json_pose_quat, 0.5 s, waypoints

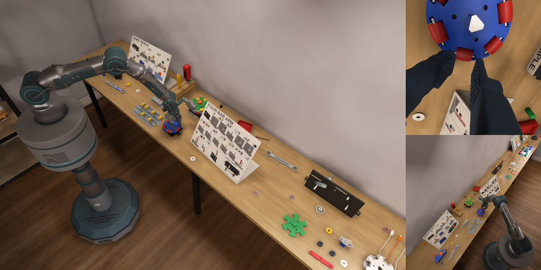R 87 -667 898, 10 -15 -98, 56 -81 18, 27. Base. Camera -1134 -637 2235, 64 -10 -77, -16 -99 -1
{"arm": {"position": [0.087, -0.667, 0.898], "rotation": [0.087, 0.951, 0.297, 0.024], "gripper": 0.027}, "base": [0.000, 0.000, 0.000]}

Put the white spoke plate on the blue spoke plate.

{"arm": {"position": [0.034, -0.616, 0.942], "rotation": [0.060, 0.994, 0.088, 0.005], "gripper": 0.040}}
